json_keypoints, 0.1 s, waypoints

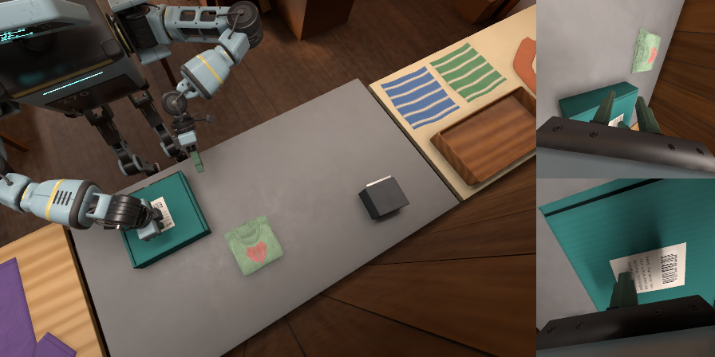R 610 10 87, 5 6 -100, -100 2 -5, 0. L 514 211 161, 73 -10 -68, 68 -7 73, 37. Base. Camera 895 232 956, -28 18 -94, 48 88 2
{"right": {"points": [603.9, 3.3, 207.1, 620.0, 10.1, 88.0, 600.0, 10.5, 87.0]}, "left": {"points": [426.9, 223.1, 242.1, 533.2, 208.9, 181.4, 495.0, 213.1, 139.9]}, "base": [0.0, 0.0, 0.000]}

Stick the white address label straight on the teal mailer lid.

{"right": {"points": [604.7, 2.8, 203.2, 620.8, 9.9, 84.1, 599.3, 10.5, 83.1]}, "left": {"points": [439.4, 252.6, 246.8, 544.4, 237.6, 183.2, 502.6, 242.7, 141.1]}, "base": [-0.2, -0.5, 0.000]}
